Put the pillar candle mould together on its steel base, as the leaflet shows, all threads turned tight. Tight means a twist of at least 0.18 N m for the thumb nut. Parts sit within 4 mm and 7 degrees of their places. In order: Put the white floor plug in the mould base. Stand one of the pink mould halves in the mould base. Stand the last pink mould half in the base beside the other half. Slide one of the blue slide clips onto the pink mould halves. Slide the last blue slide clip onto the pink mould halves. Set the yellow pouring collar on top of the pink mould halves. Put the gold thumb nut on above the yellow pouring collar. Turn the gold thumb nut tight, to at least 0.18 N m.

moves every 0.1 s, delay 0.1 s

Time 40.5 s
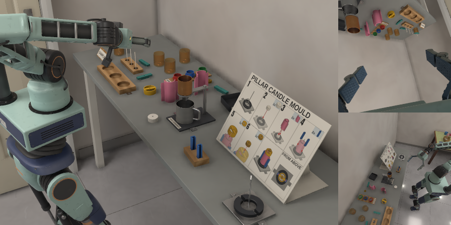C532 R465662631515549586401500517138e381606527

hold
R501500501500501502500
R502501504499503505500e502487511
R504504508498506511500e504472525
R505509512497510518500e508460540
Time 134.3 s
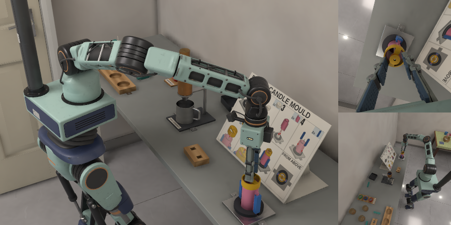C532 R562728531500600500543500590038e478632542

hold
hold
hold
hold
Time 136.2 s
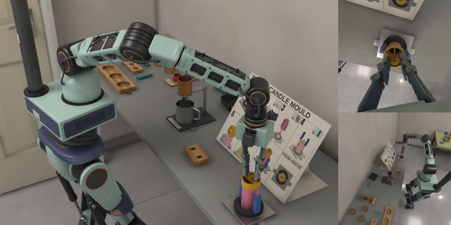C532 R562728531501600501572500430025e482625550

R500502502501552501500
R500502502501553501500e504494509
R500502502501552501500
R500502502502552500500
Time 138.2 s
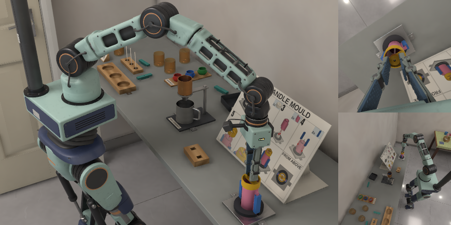C532 R562728531499600499497501600025e496619574

R499504501501550501500
R499503501501530501500
R499503501501511501500
hold
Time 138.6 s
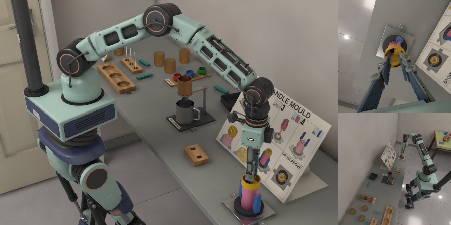C532 R562728531499600499543501590025e497620577

hold
R500500500500500500500
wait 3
R500500500500500500510
hold
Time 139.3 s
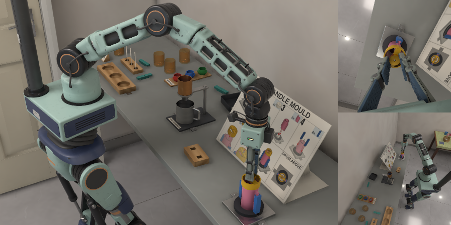C532 R562728531499600499544501590025e497620577

hold
hold
R500500500500498500500
R500501501500481500500
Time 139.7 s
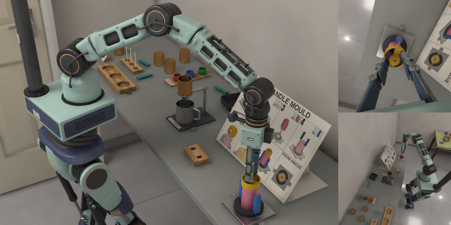C532 R562728531499600499543501590035e497620577

R500503501500461500500
R499502501500450500500
R499501500500447500500
R500499501500448499500
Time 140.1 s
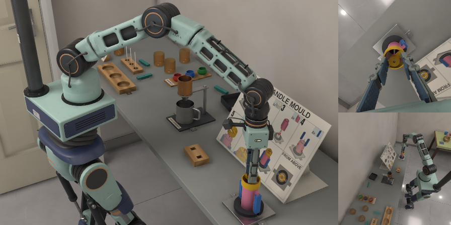C532 R562728532499600499488501599035e496619575

R500500500500447499500e491497486
R500500500500447500500
R500500500499447500500
R500500501499448499500
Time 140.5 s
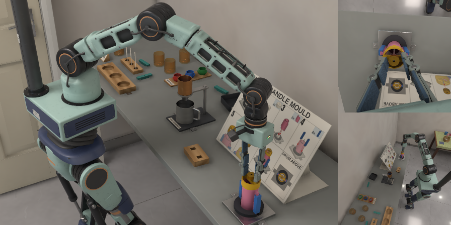C532 R562728532500600499415501553035e492618569

R499500500500448500500
R500500499500447500500e492502484
R500500500500448500500
R500499500500447500500
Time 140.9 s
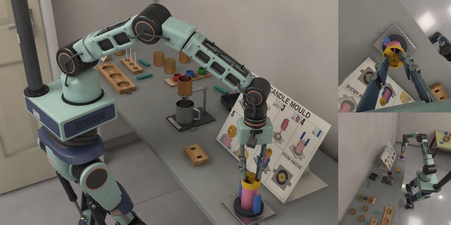C532 R562728532501600499403500478035e489618563

R500500500500448500500
R500500499500447499500
R500500500500447499500e491504486
R500499500499448499500
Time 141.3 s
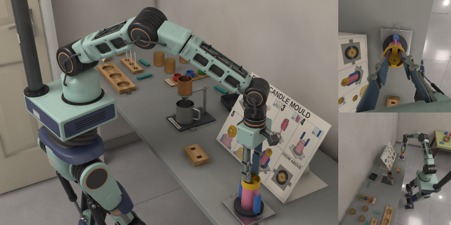C532 R562728532501600500447501415035e486620558

R500500499499448500500
R500500500500448500500
R500500500500447500500e494509487
R500500499499448500500
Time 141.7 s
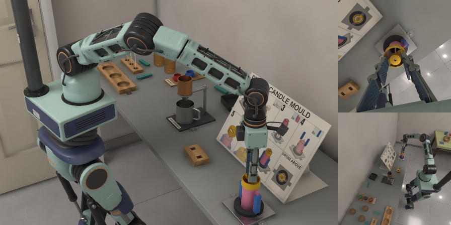C532 R562728531501600501522501403035e483623553

R500500500499448500500
R501500500500448499500
R500500499500447500500
R500500500499447500500e496510489
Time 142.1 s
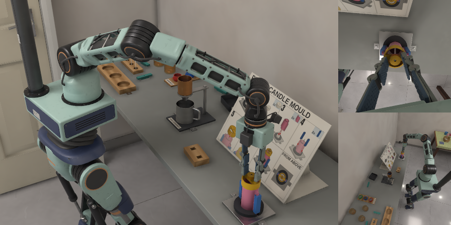C532 R562728531500600501579501439035e482625550

R500500500499448500500
R500500500500460500500
R500500500500475500500
R501500501500487499500
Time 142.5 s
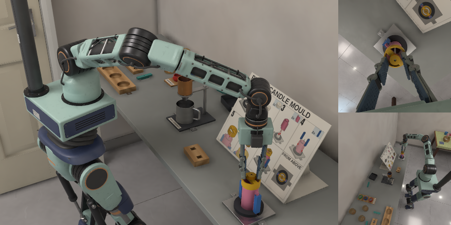C532 R562728531499600501600501501035e481629546

hold
R500500499
R500500500500501500479
hold
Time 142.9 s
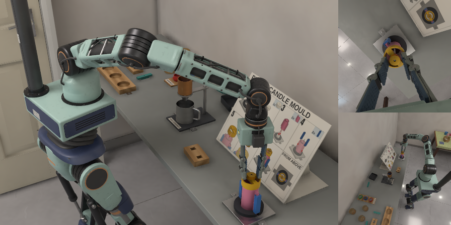C532 R562728531500600501600500508034e480629546

R500500500
hold
hold
hold
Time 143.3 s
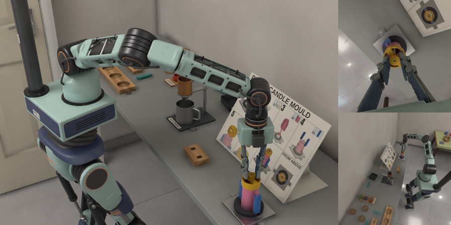C532 R562728531500600501600500507025e480629546

R500500500500501500500
R500500500500518500500
R499501500500539501500
R499501500501550501500
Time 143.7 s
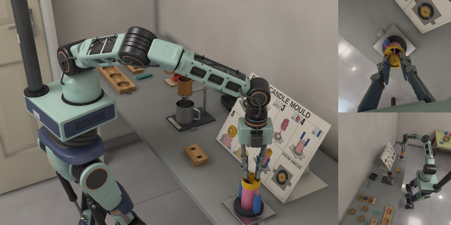C532 R562728531500600501599500488024e481628546

R499501500501553500500e503493507
R499501500501555501500
R499501500501554501500
R499501501501553501500
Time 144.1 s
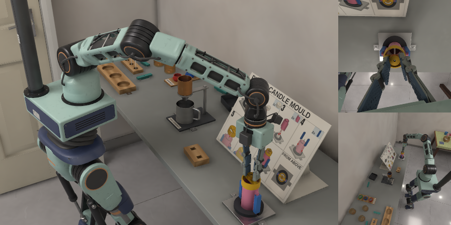C532 R562728531501600501561500421024e482625550

R499501501501553501500e505495508
R498501501501554501500
R498501501502554501500
R498502501502554501500
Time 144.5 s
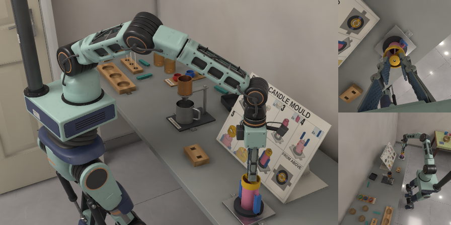C532 R562728531502600499485500401024e484621555

R499502502502553501500
R499502502501554501500
R499502502501555501500e506498511
R499502502501554501500
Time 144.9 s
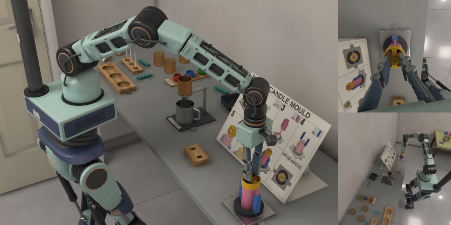C532 R562728531501600499419500442024e487619560

R499502502501554501500
R499503502501553500500
R499503502501554500500
R499503502501554501500
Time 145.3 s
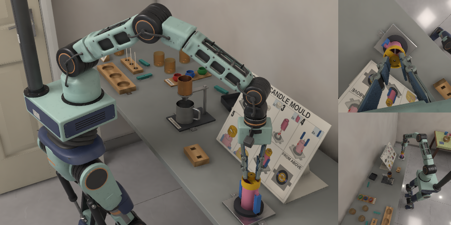C532 R562728531501600498404501529024e491618567

R500503502501554501500e507502510
R500503502501553501500
R500503502501553501500
R500503502501554501500
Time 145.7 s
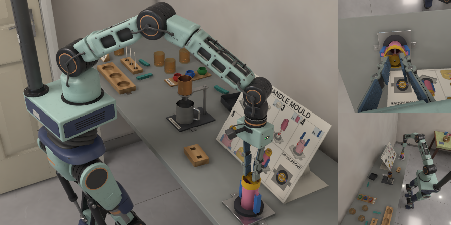C532 R562728531500600498445501584024e493618570

R500503502501554501500
R500504502501555501500
R500504502501552501500
R500504501501536501500
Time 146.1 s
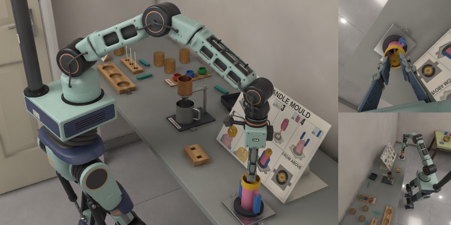C532 R562728531499600499523501597024e497619576

R500504501501514500500
hold
hold
R500500500500500500500
hold
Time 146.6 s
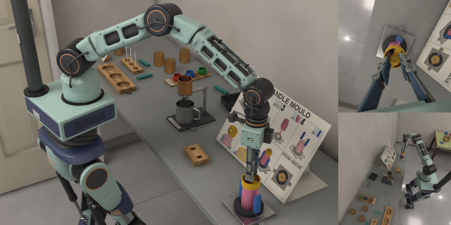C532 R562728531499600499544501590024e498620578

hold
hold
R500500500500499500511
hold
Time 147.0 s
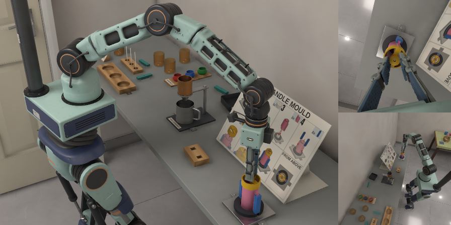C532 R562728531499600499544501590024e498620578

hold
hold
R500501500500495500500
R500502501501476500500
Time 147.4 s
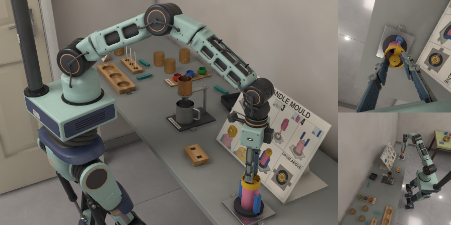C532 R562728531499600499541501591036e498620578

R500503501500457500500
R500502501500448500500
R500500501500447500500
R500499500500447499500
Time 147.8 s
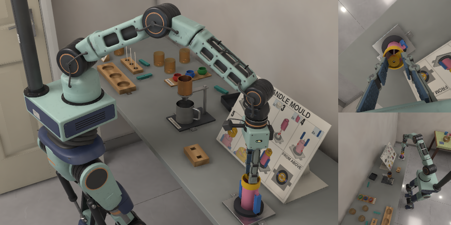C532 R562729532499600499482500598036e497620575

R500499500499448499500e491496487
R500500500499447499500
R500500500500447500500
R500500500500447500500
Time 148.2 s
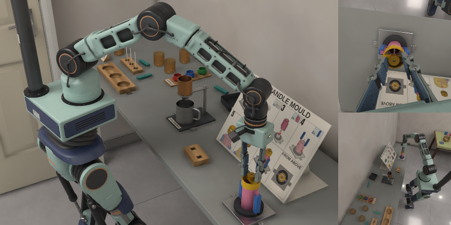C532 R562729531500600499417501556035e493618570

R500500500500448500500
R500500500500448500500
R500500500499448499500e492500486
R500500500499447499500
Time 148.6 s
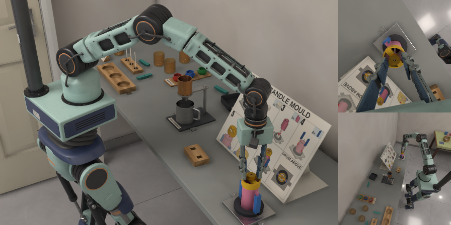C532 R562729531500600499402500482036e491619566

R500499500500447500500
R500500500500448500500
R500500499500447500500
R500500499499447500500e493505487
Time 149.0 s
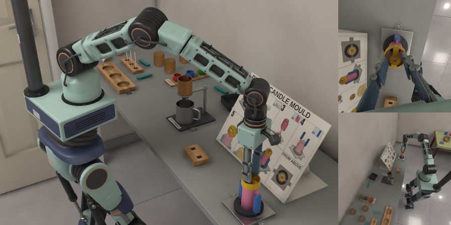C532 R562729531501600500452500412035e487620559

R500500500499448499500
R500500501500448500500
R500499500500448500500
R500500500500447500500
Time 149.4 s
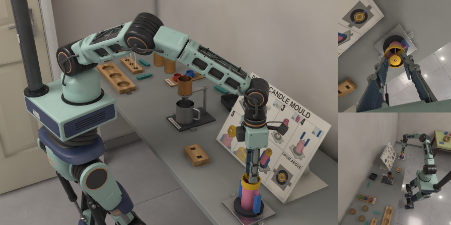C532 R562728532501600501528500404036e484623554

R499501500500447500500e494509488
R500500499499448499500
R500500500499448499500
R500500501499448500500
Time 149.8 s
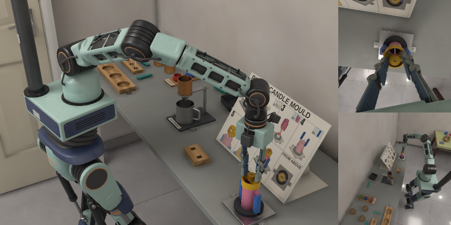C532 R562729531500600501588500452036e482626549

R501500500500451500500
R500500499500463500500
R500500500500478500500e497505494
R500500500500490500500
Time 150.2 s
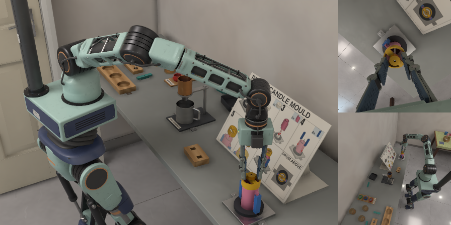C532 R562729532499600501600501506036e481628547

hold
R500500500
R500500501500501500479
hold
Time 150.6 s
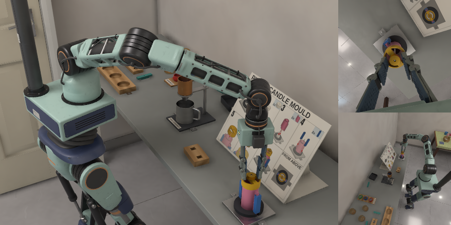C532 R562729531499600501600501508036e481629546

hold
hold
hold
hold
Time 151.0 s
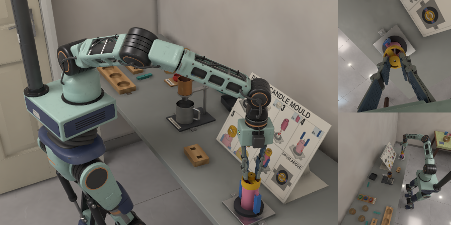C532 R562729532499600501600501507025e481629546

R500500500500505500500
R500500500500524500500
R500500500500544500500
R500500500501552500500
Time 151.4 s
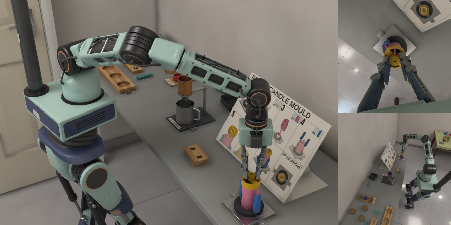C532 R562729531500600501599500483024e481628547

R500500500501551500500
R500500500500537501500e502496506
R500500500500524501500
R500500500501519501500
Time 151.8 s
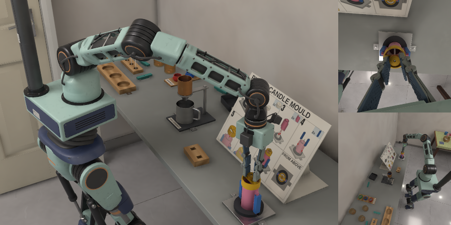C532 R562729531501600501567500425024e483624551

R499500501501518500500
R499500501500518500500
R499500501501521501500
R499500501501534501500
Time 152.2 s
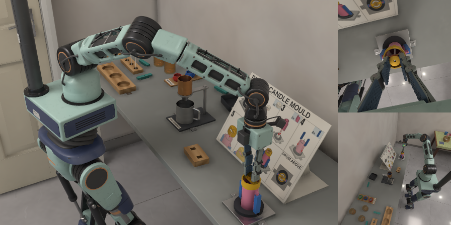C532 R562729531501600501547500411024e483623552

R499500501501547501500
R499501501501552501500e505496509
R499501501501554501500
R499501501501554500500
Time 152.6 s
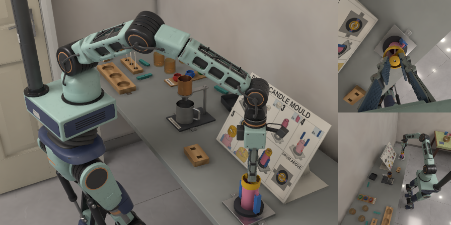C532 R562729531501600500479500402024e485621556

R499501501502553500500
R499501502502555500500
R499501502501554501500e506499511
R499501502501553501500
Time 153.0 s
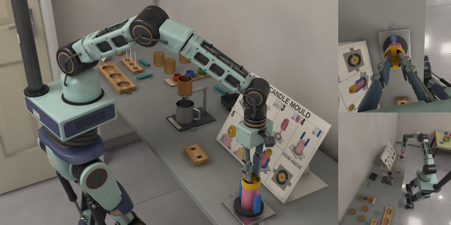C532 R562729531501600499415500447024e488619562

R499502502501554500500
R500502502501554500500
R500502502501554500500
R500502502501554500500
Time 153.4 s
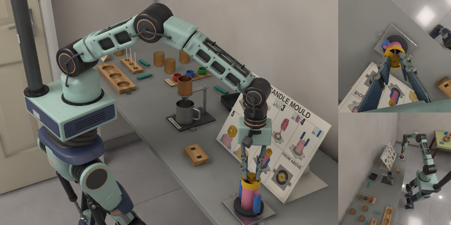C532 R562728531500600498406501534024e492618568

R500502502501550501500
R500502502501538501500e505503505
R500502502501525500500
R500502502501519500500
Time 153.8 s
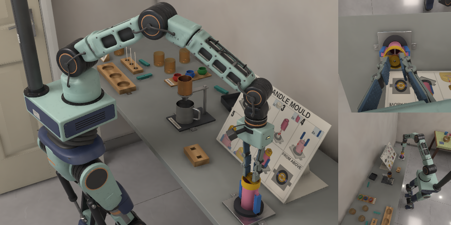C532 R562728531500600498440501580024e494619572

R500502502501517500500
R500502502501517501500
R500502502501521501500
R500502502501534501500
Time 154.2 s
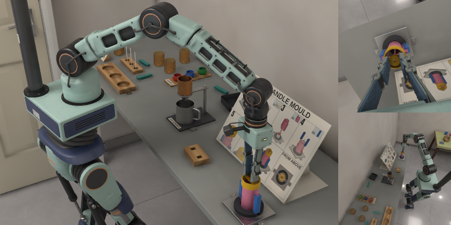C532 R562728531499600498461501592024e495619573

R500503501501547500500
R500503501501553500500
R500503501501549501500
R500503501501530501500
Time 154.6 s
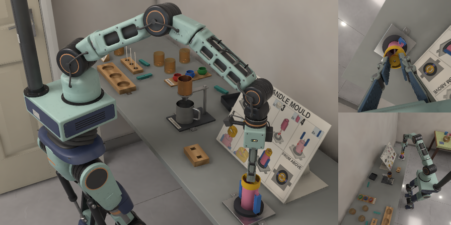C532 R562728531499600499536501593024e498620578

hold
hold
R500500500500500500500
hold
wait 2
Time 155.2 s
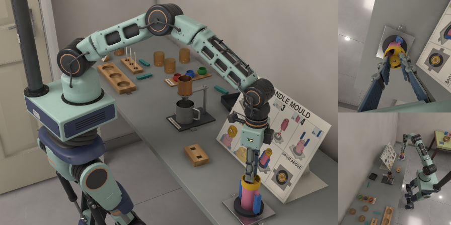C532 R562728531499600499544501590024e498621579

hold
R500500500500500500511
hold
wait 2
R500501500501490500500
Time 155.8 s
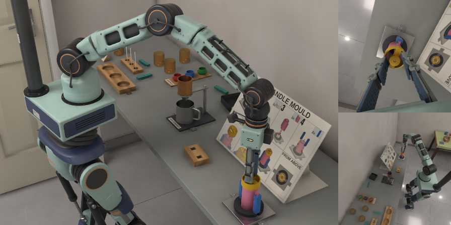C532 R562728531499600499544501590035e498621579

R500502501500470500500
R500502500500454500500
R500500500500448499500
R500500500500449499500
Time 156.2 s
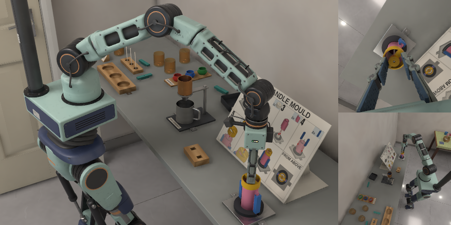C532 R562729531499600499506501600035e498620577

R500500500499449500500
R500500500499450500500e492497487
R500499499500450499500
R500499499500448499500
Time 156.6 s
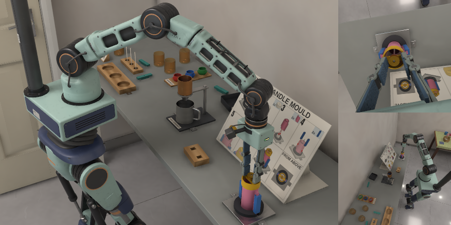C532 R562729532499600498436501577035e495619572

R500500500500449500500
R500500501500448500500
R500500500500450500500
R500500499499450499500
